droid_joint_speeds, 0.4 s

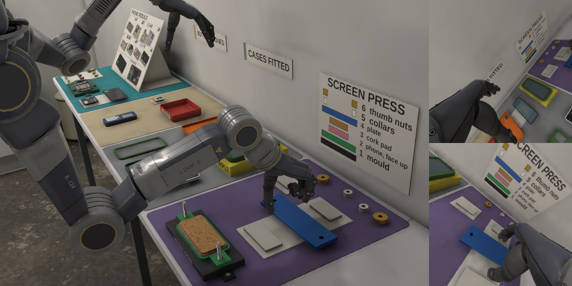R joints -15 22 22 89 -2 -73 -10, 557 -199 65, -1 0 -100, 100 3 -1, 67, tips 15 5 125, 24 88 126, 7 88 125, -10 40 66, -21 39 59. L joints 45 67 -45 92 56 -95 6, 556 252 312, 0 -1 -100, -95 31 0, 96, tips 15 12 123, 21 -106 124, 4 -106 125, -13 -107 122, -28 -104 102. Torso joints 665. Base. Camera 107 -877 610, 36 82 -44, 89 -44 -9

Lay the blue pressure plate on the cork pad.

[0.05, 0.13, 0.00, -0.17, -0.02, 0.04, -0.05, 0.29, 0.000, 0.000, 0.000, 0.000, 0.000, 0.000, 0.000, 0.000, 0.000, 0.000, 0.000, 0.000, 0.000, 0.000, 0.000, 0.00, 0.00, 0.00, 0.00, 0.00, 0.00, 0.00, 0.00, 0.000, 0.000, 0.000, 0.000, 0.000, 0.000, 0.000, 0.000, 0.000, 0.000, 0.000, 0.000, 0.000, 0.000, 0.000, 0.000, 0.000, 0.000, 0.000]
